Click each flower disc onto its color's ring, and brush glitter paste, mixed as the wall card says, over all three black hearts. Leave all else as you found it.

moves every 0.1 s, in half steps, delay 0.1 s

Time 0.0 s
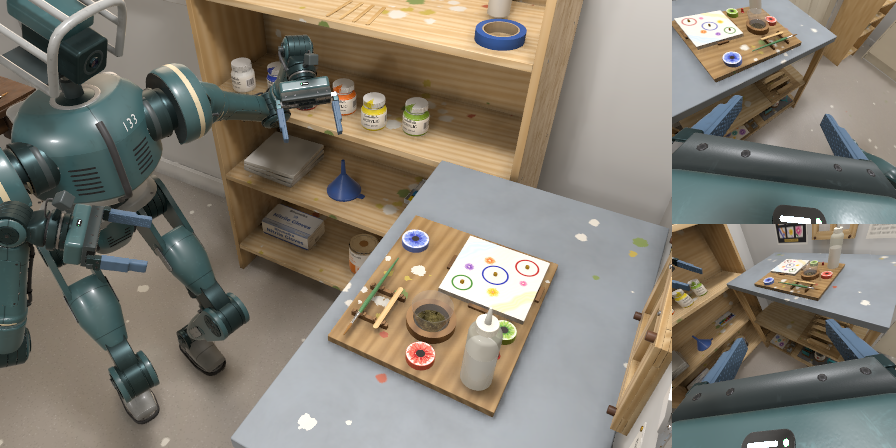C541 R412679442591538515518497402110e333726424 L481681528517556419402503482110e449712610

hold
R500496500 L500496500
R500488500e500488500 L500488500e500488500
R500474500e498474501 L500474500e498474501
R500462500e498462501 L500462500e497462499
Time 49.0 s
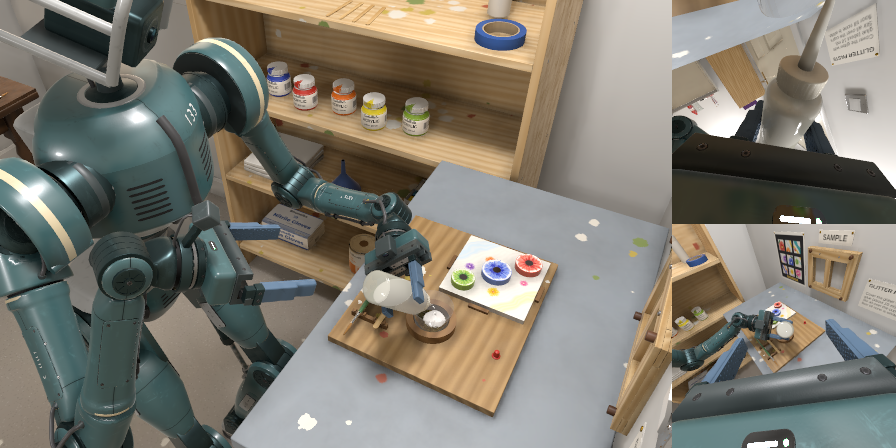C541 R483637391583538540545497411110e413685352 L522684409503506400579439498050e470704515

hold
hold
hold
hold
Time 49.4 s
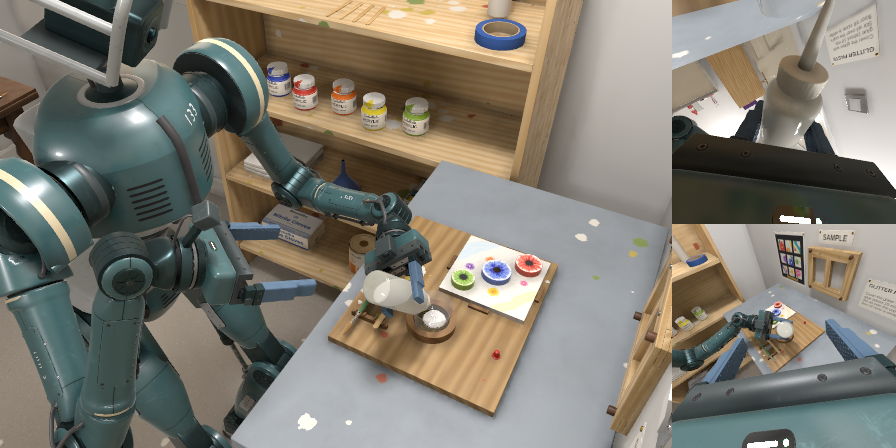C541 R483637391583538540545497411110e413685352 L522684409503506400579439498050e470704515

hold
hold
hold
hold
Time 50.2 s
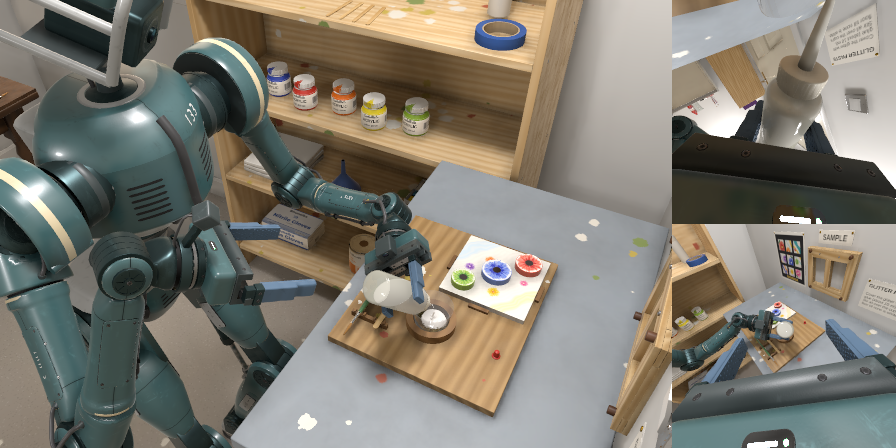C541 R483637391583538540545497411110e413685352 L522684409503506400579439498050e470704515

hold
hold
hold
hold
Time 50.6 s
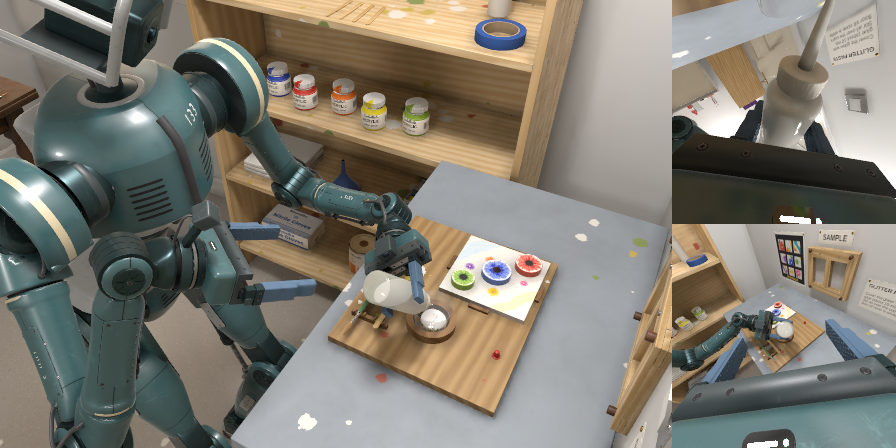C541 R483637391583538540545497411110e413685352 L522684409503506400579439498050e470704515

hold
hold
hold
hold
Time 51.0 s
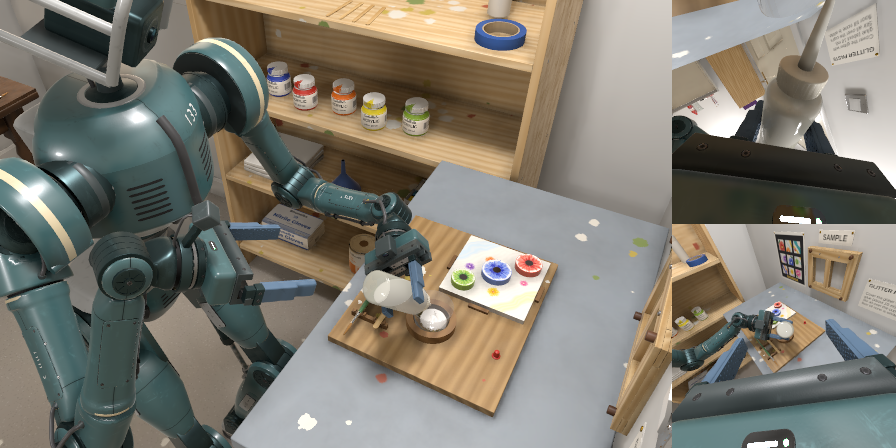C541 R483637391583538540545497411110e413685352 L522684409503506400579439498050e470704515

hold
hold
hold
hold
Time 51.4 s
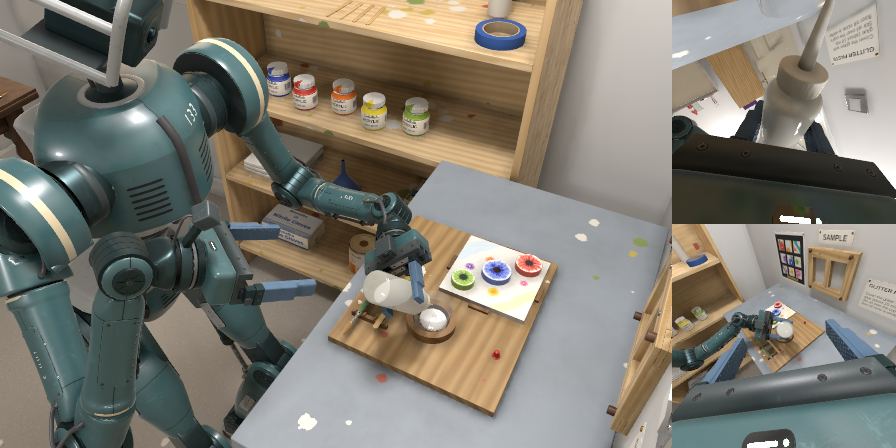C541 R483637391583538540545497411110e413685352 L522684409503506400579439498050e470704515

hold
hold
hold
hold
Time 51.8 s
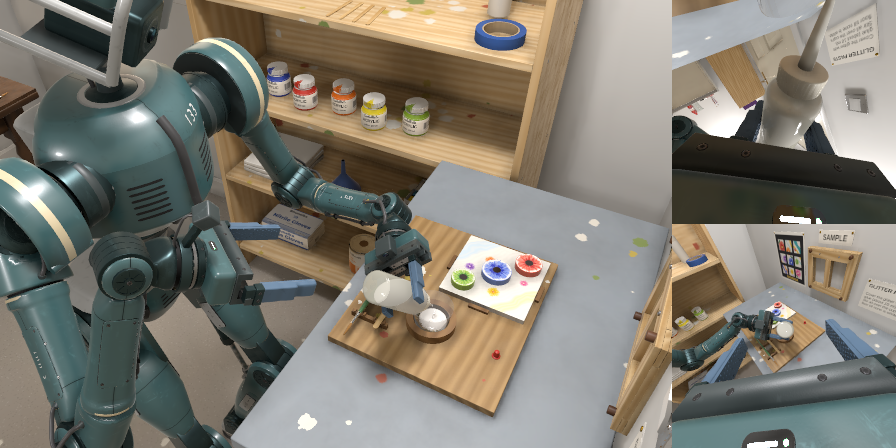C541 R483637391583538540545497411110e413685352 L522684409503506400579439498050e470704515

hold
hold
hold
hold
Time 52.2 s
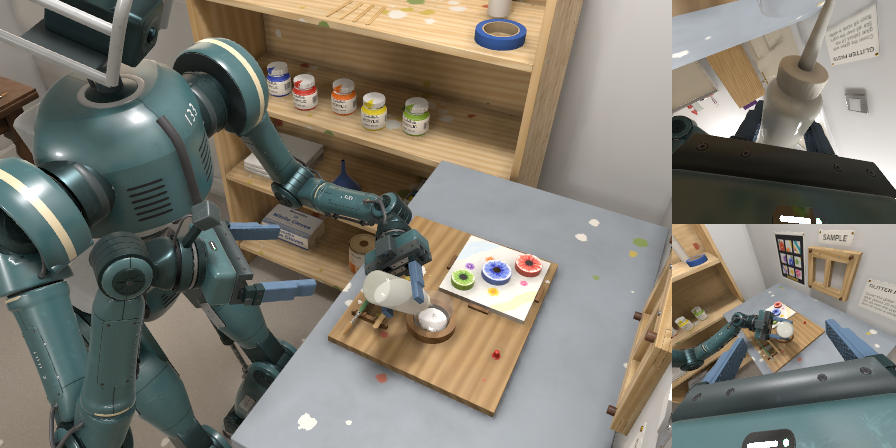C541 R483637391583538540545497411110e413685352 L522684409503506400579439498050e470704515

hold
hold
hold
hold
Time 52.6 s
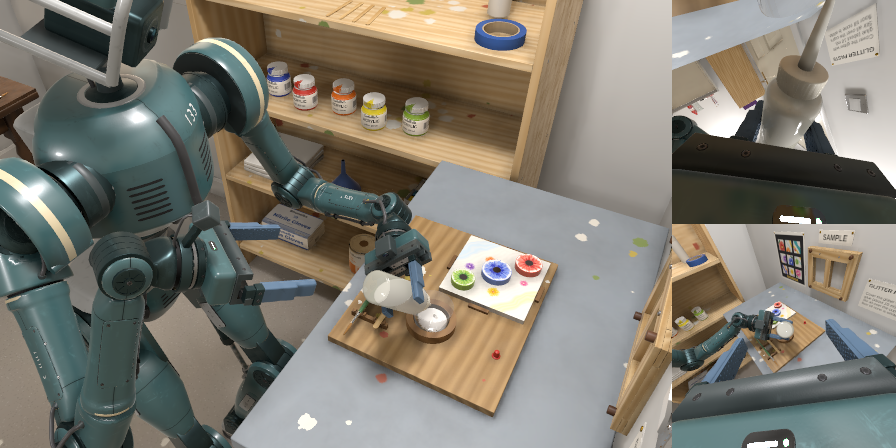C541 R483637391583538540545497411110e413685352 L522684409503506400579439498050e470704515

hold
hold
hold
L500500500500500500508
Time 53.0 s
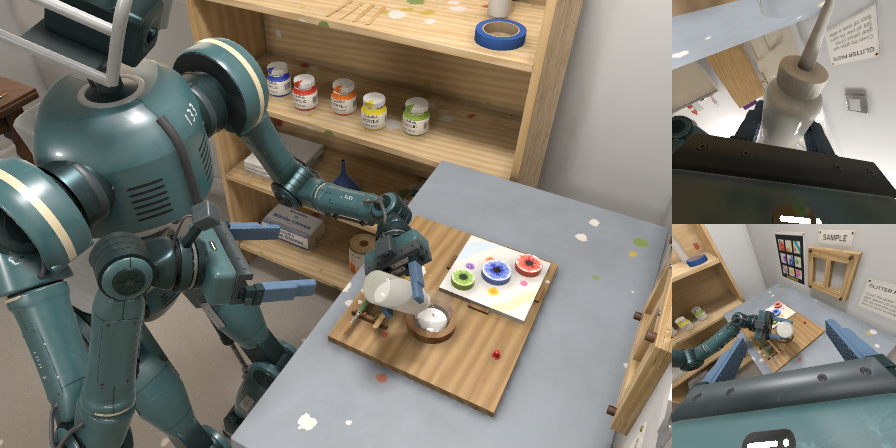C541 R483637391583538540545497411110e413685352 L522684409503506400579439498050e470704515

hold
hold
hold
L500498500500500500508
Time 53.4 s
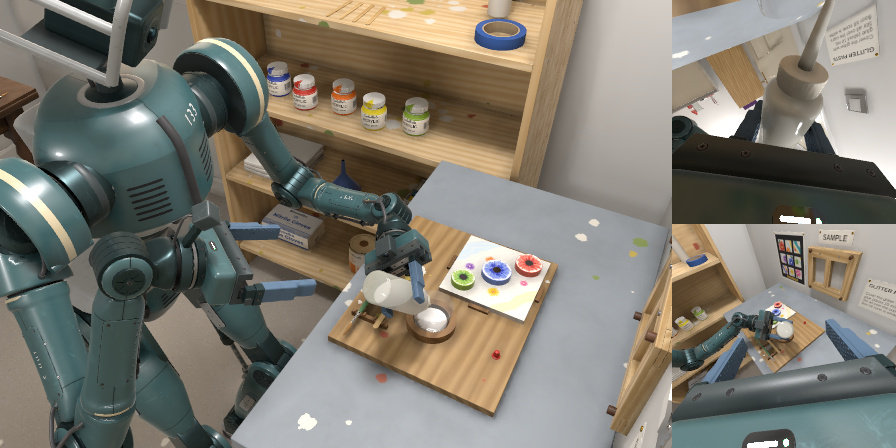C541 R483637391583538540545497411110e413685352 L522684409503506400580439498052e470704515

hold
hold
hold
hold
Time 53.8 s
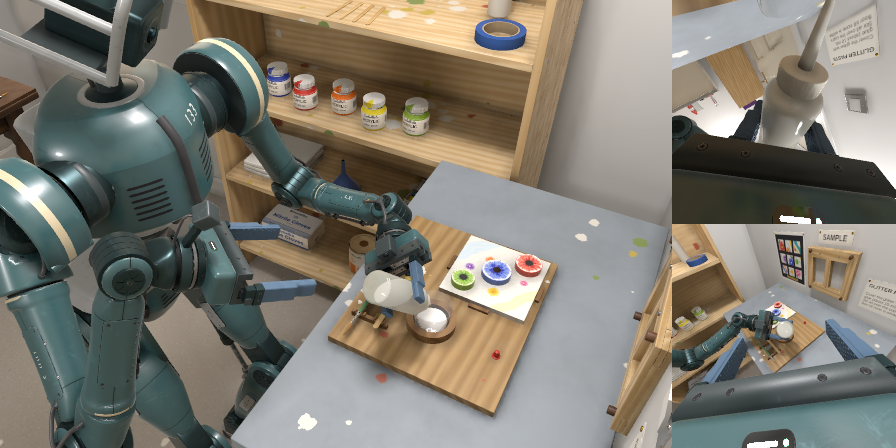C541 R483637391583538540545497411110e413685352 L522684409503506400580439498052e470704515

hold
hold
hold
L490504498504502485500
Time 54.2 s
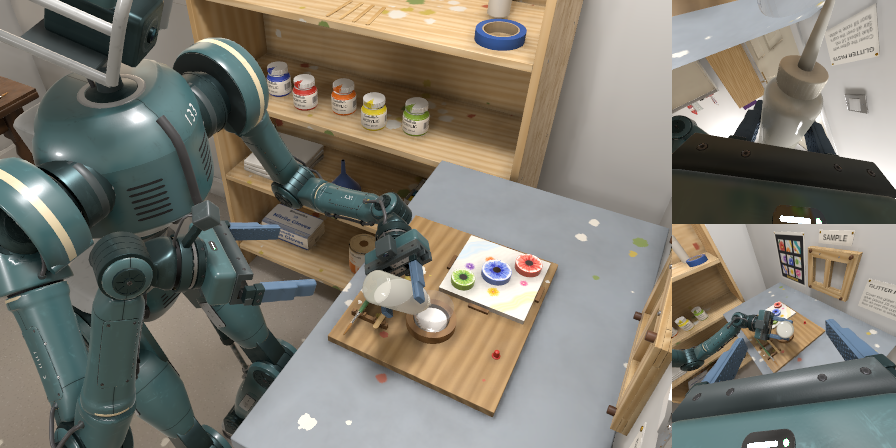C541 R483637391583538540545497411110e413685352 L522684409503506400580439498052e471704515

L479508497511504468500
L471508496515506453500
L470506497517508443500
L473506500519508439500
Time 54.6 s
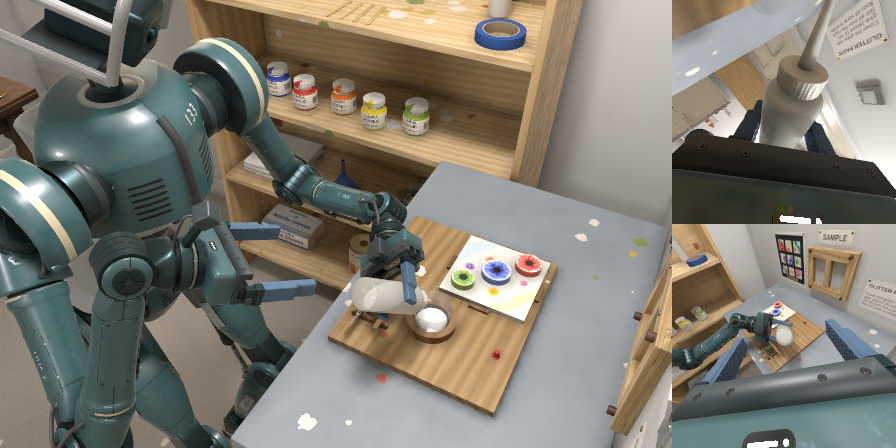C541 R483637391583538541545497411110e413685352 L519685409502512401566425493052e471703517

L479504502519508439500
L486502503519508439500
L491504504519510439500
L498504505519510439500
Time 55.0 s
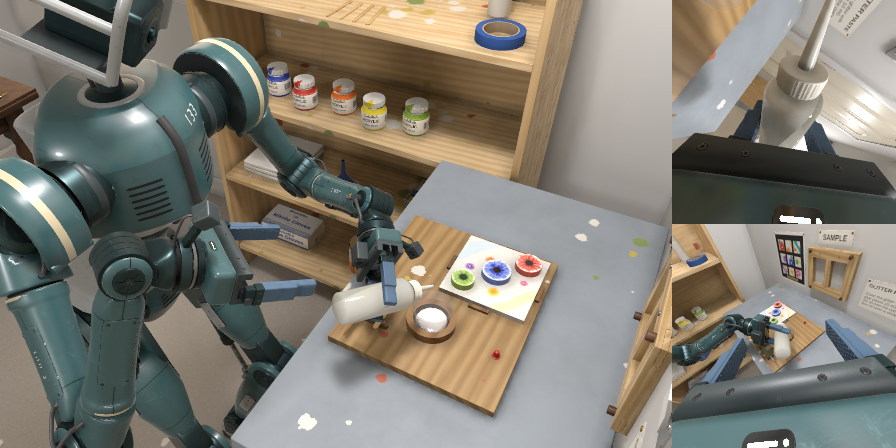C541 R483637391583538541545497411110e413685352 L514686409505524403526406478052e474701521

L509502505519508439500
L522500496519508439500
L535502485519508439500
L552502474519508439500
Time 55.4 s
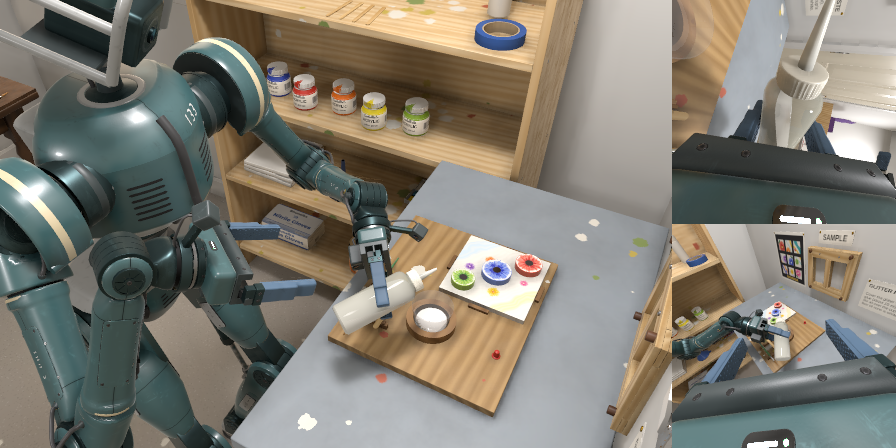C541 R483637391583538540545497411110e413685352 L515687409512533406482408465052e480698523

L564500467519508439500
L574498459519508439500
L580500454517508440500
L585498456517508440500
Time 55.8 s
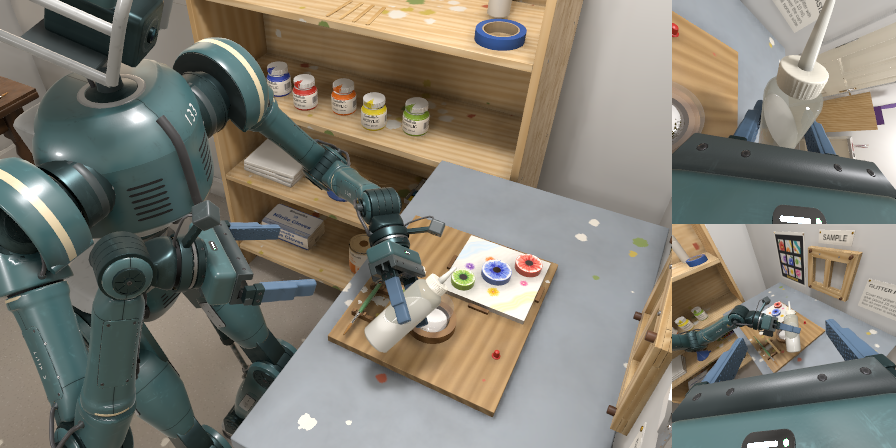C541 R483637391583538540545497411110e413685352 L528688402523538410442431456052e490694516

L587498460519508439500
L585498469519508439500
L579500479517508440500
L564508491516508450500
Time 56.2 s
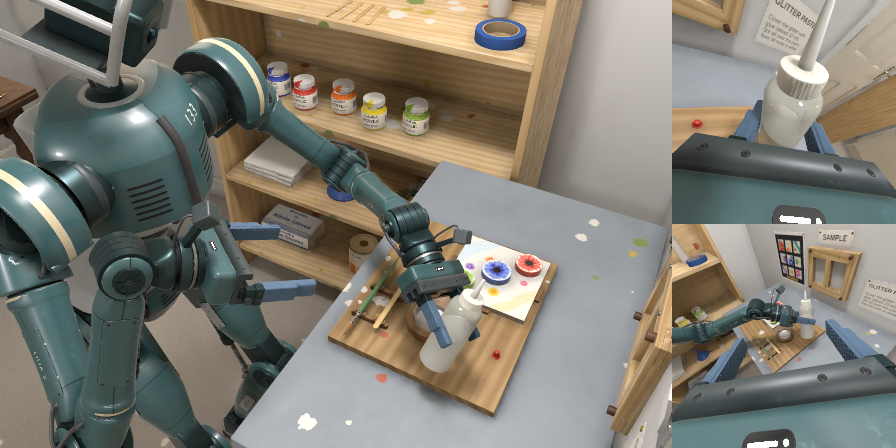C541 R483637391583538540545497411110e413685352 L546688393535537414417470454052e499688507

L547522497512506461500
L525540501507502479500
L507554501503500492500
L498546501
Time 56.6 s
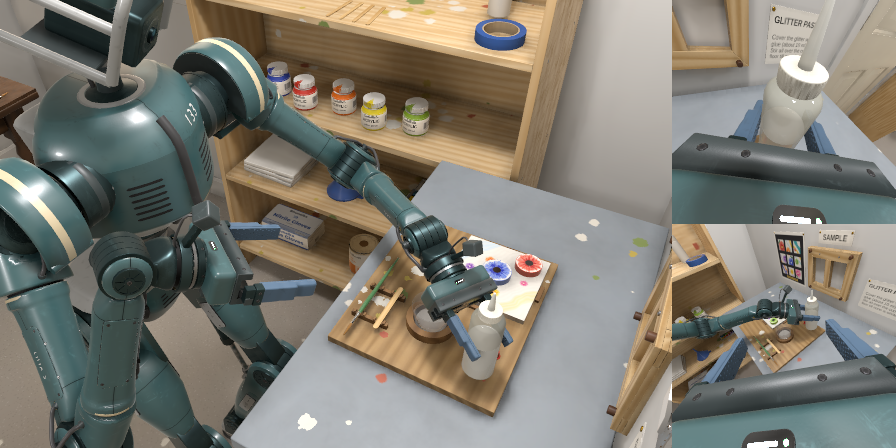C541 R483637391583538540545497411110e413685352 L556692392542533415410499456052e503684506

L498530501
L500512500
hold
hold
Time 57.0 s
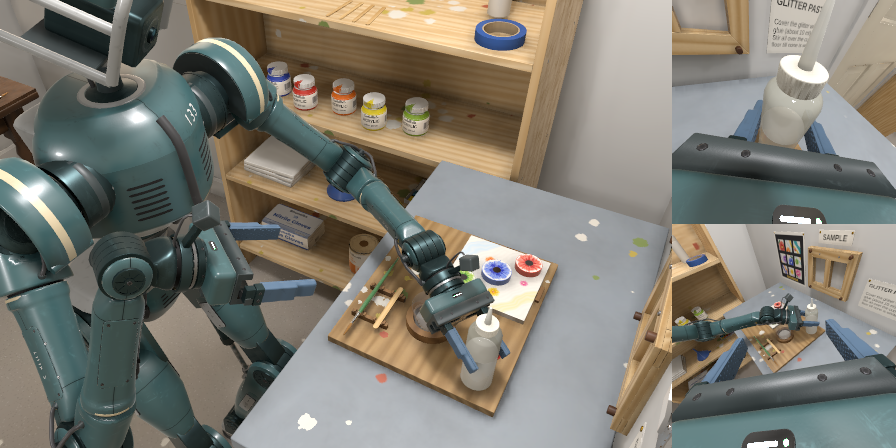C541 R483637391583538540545497411110e413685352 L556699392542533415410500456052e501686505

hold
hold
hold
hold
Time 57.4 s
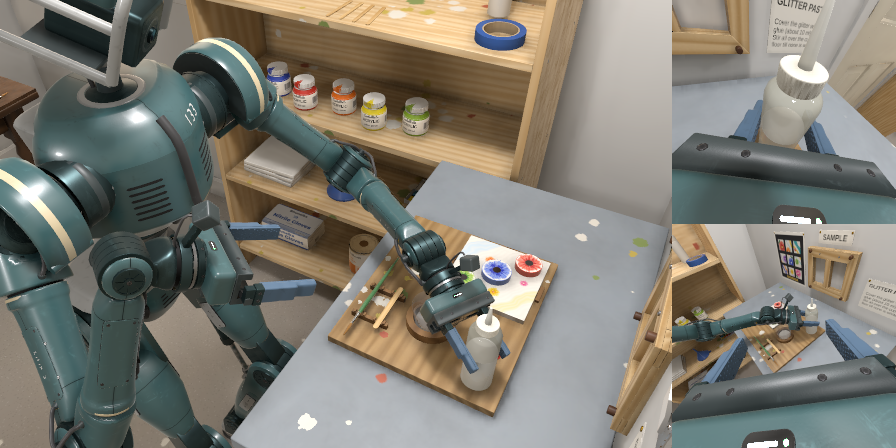C541 R483637391583538540545497411110e413685352 L556699392542533415410500456052e501686505

hold
hold
hold
hold
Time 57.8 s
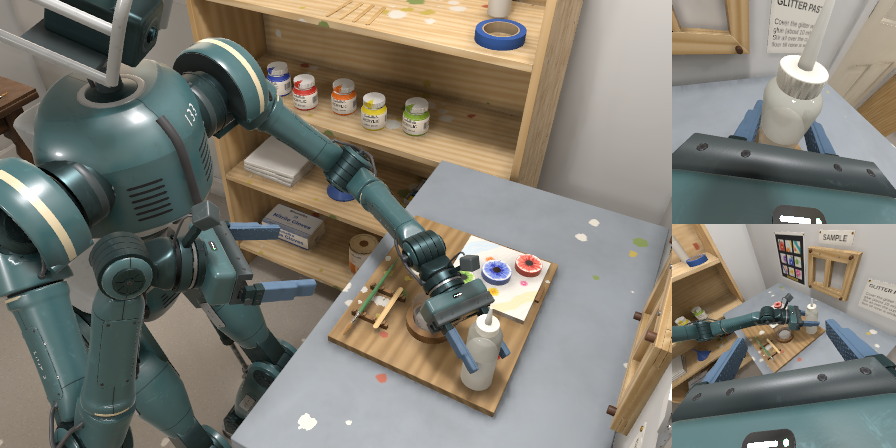C541 R483637391583538541545497411110e413685352 L556699392542533415410500456052e501686505

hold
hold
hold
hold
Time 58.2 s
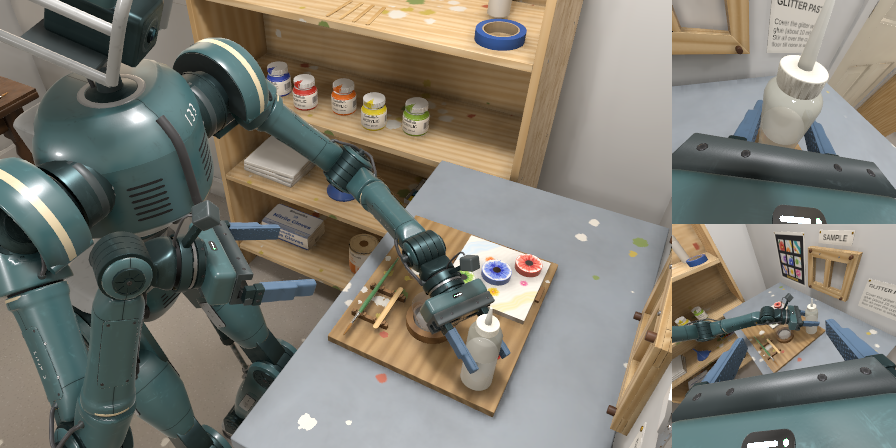C541 R483637391583538540545497411110e413685352 L556699392542533415410500456052e501686505

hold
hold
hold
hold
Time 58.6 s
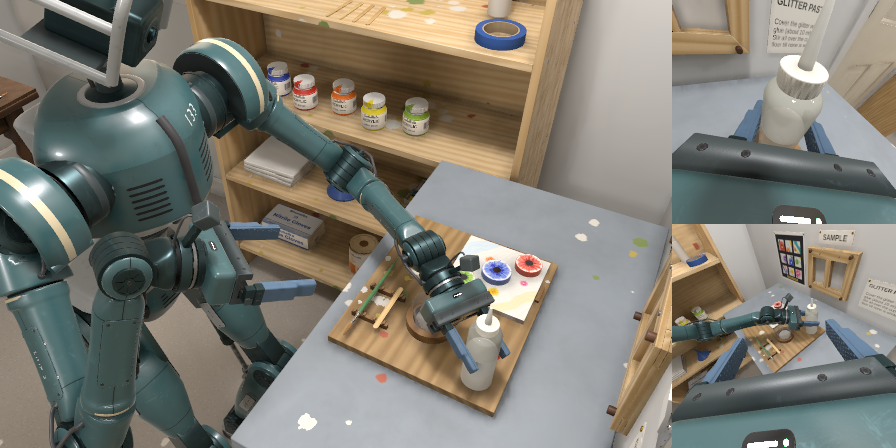C541 R483637391583538540545497411110e413685352 L556699392542533415410500456052e501686505

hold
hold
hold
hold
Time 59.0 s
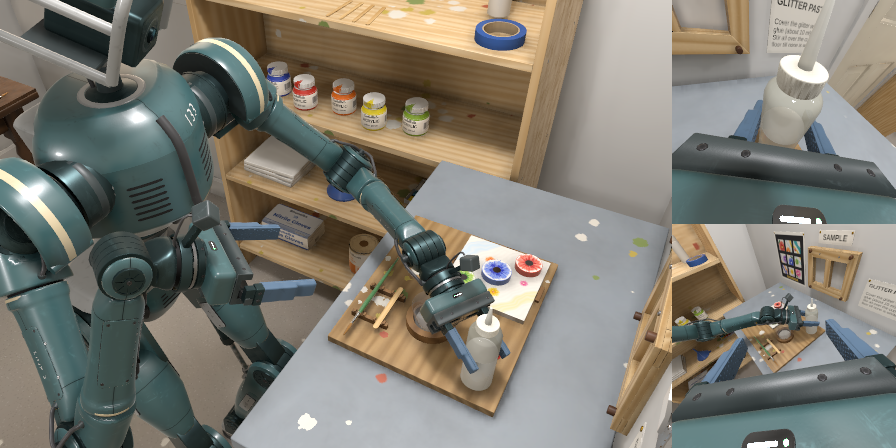C541 R483637391583538540545497411110e413685352 L556699392542533415410500456052e501686505

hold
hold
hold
L500502500500500500526
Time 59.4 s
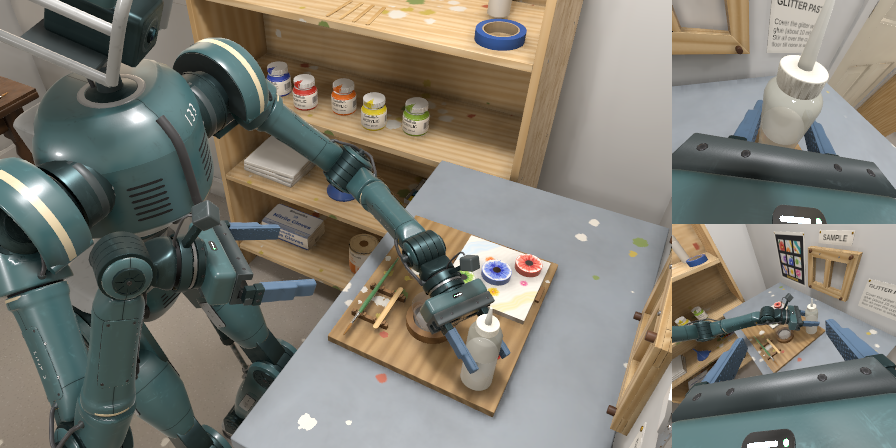C541 R483637391583538540545497411110e413685352 L556699392542533415410500456052e501686505

hold
hold
hold
hold
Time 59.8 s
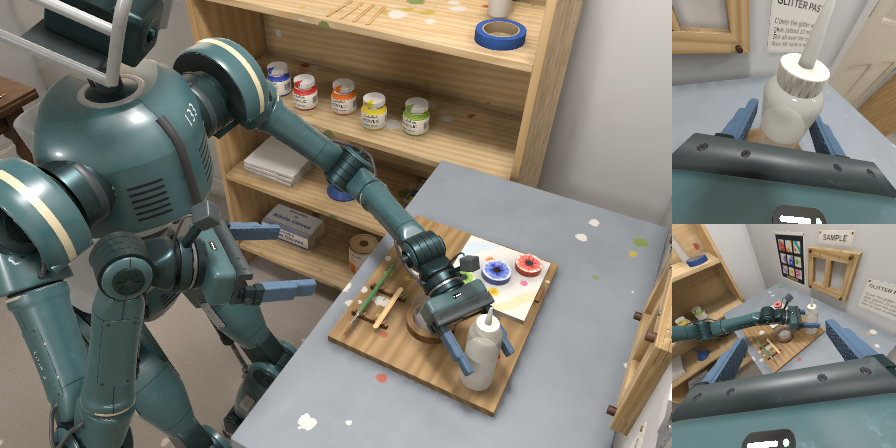C541 R483637391583538540545497411110e413685352 L556699392542533415410500456074e501687505

hold
L497498504
L489490519e501498524
L479484539
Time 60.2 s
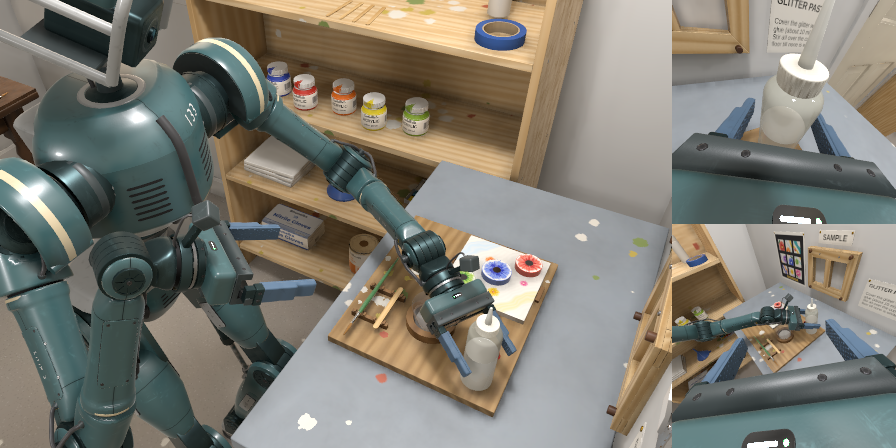C541 R483637391583538540545497411110e413685352 L556699392542533415410500456078e500687506

L469476560
L460474569502504499500
L437484562509520500500
L410500548518538500500
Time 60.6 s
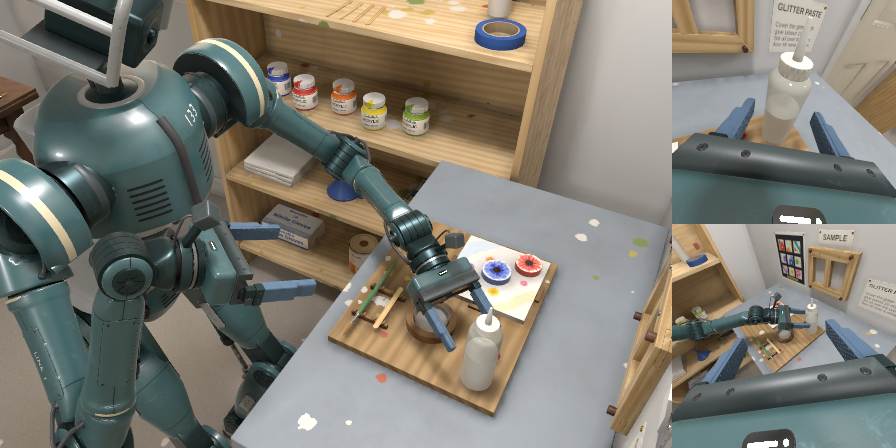C541 R483637391583538541545497411110e413685352 L550695403541533415410500456078e499686518

L395512540524552499500
L390518543527560500500
L398520552529562499500
L409520565529562499500
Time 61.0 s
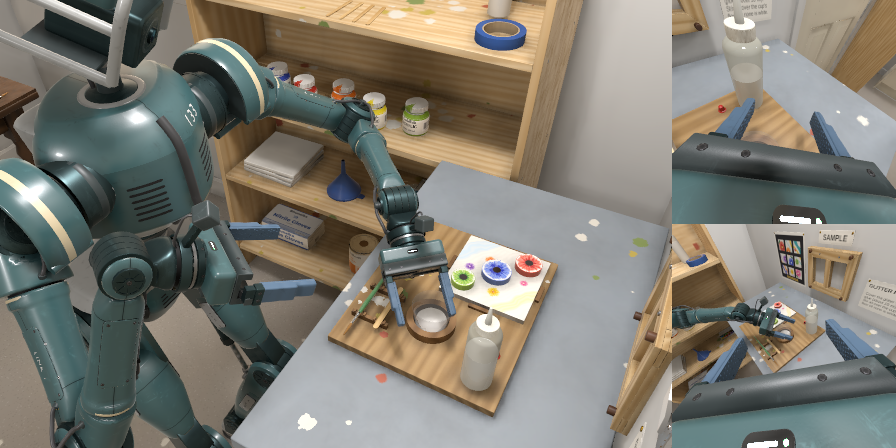C541 R483637391583538541545497411110e413685352 L530697413513547413401505488078e504671533

L423518580530562501500
L436516587528562502500
L453512577522552500500
L466508559515538499500
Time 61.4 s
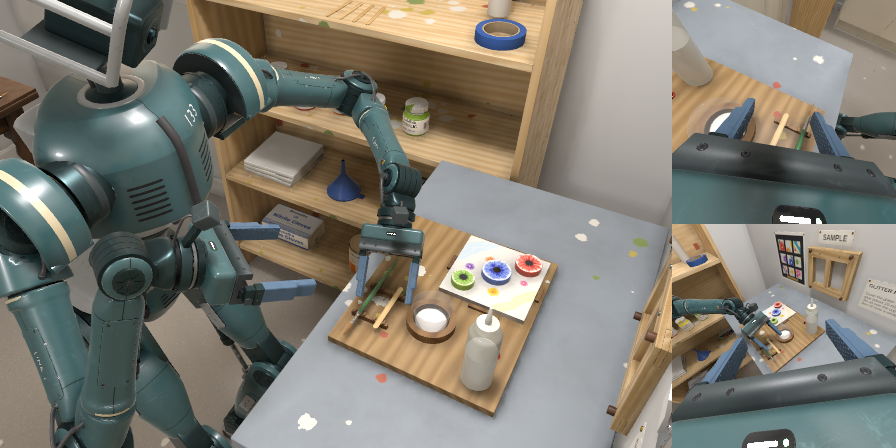C541 R483637391583538541545497411110e413685352 L513701429478564427405504532078e505661541

L481506538511524499500
L490504520507514501500
L497502508
hold
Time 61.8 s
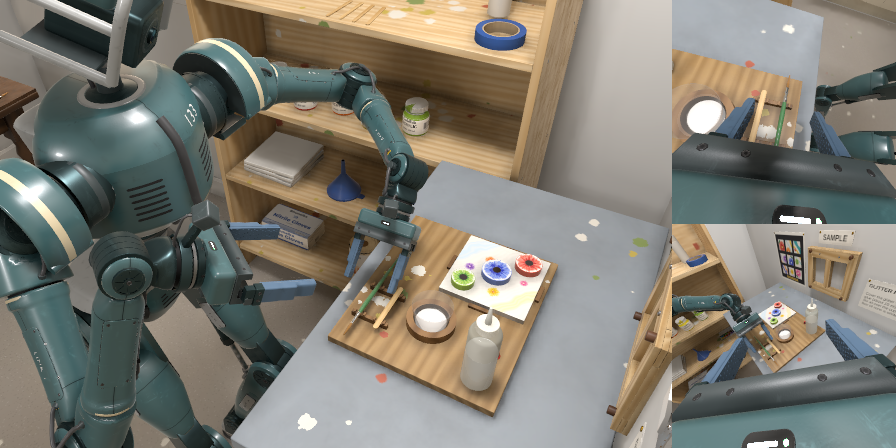C541 R483637391583538541545497411110e413685352 L509702438465570438413501550078e505659543

L500500500
hold
hold
L500510500500500500460
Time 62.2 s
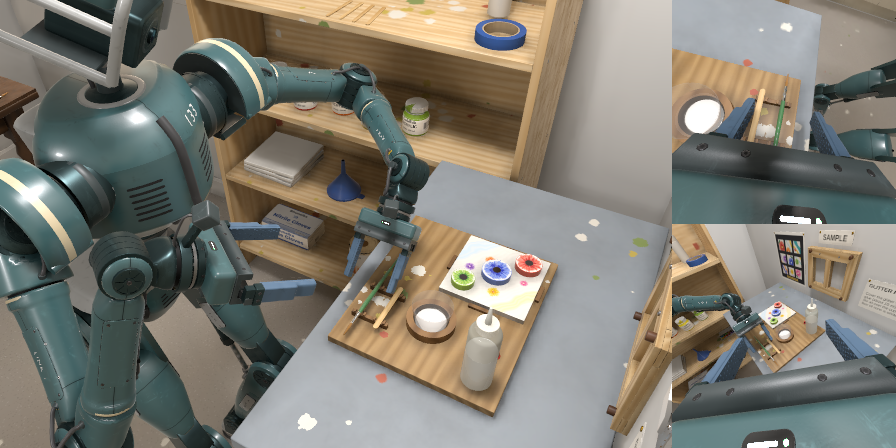C541 R483637391583538540545497411110e413685352 L509702438464570439414500550078e505659543

L499520503500502500460
L499526503500502500460
L501524502500500500461
L501524502
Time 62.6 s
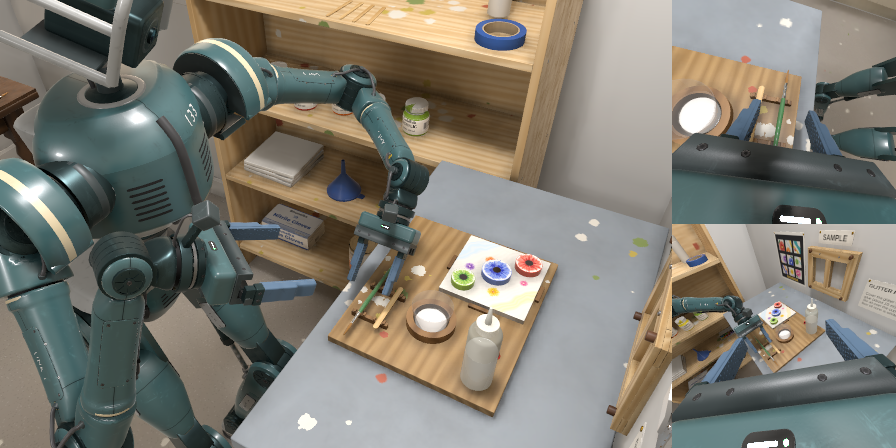C541 R483637391583538540545497411110e413685352 L508706438464570439414500551059e505660543

L501524502
L500524500
L500526500
L500528500
